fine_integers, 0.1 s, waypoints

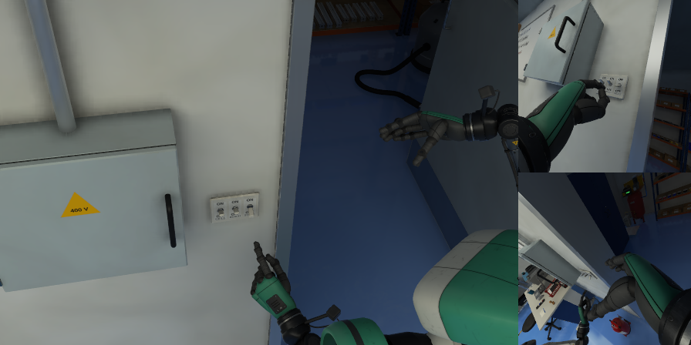R 455 -25 1420, -26 86 -44, 97 25 -7, 96, tips 15 -12 123, 21 106 124, 4 106 125, -13 107 122, -28 104 102. L 431 252 1112, 98 -12 -15, -19 -69 -70, 0, tips 33 -78 95, 28 -109 122, 5 -40 64, -10 -38 59, -22 -38 55. Camera -412 483 2251, 70 -16 -69, -20 -98 3
45505,-2517,142001,-13305,-16348,-7445,9600,1492,-1201,12307,2112,10563,12425,394,10631,12533,-1256,10666,12163,-2815,10435,10224,43059,25204,111207,-18914,9240,-17049,0,3308,-7803,9465,2794,-10943,12165,546,-4024,6435,-971,-3757,5862,-2214,-3762,5458

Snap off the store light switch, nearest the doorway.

45512,-2527,141993,-13306,-16345,-7450,9600,1492,-1200,12307,2113,10562,12425,393,10631,12533,-1256,10666,12164,-2815,10434,10224,38626,25195,109383,-18907,9155,-17044,0,3288,-7881,9523,2800,-10904,12186,543,-4025,6425,-966,-3724,5975,-2177,-3677,5511
